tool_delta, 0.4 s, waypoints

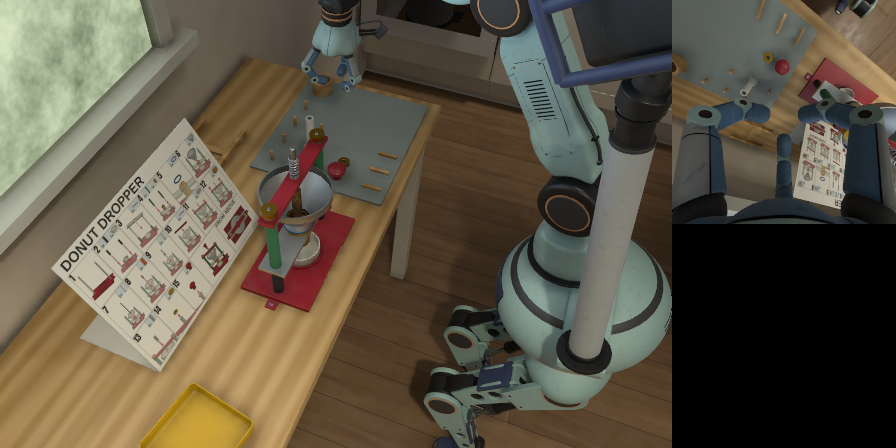R 0 828 1082, -1 100 0, -37 0 -93, 35, tips 0 -25 132, 22 13 132, -22 13 132. Base. Camera 1120, 0 77 64, 100 0 0

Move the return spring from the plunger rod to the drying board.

R505637454499500499501t500499500i500500500m500500500
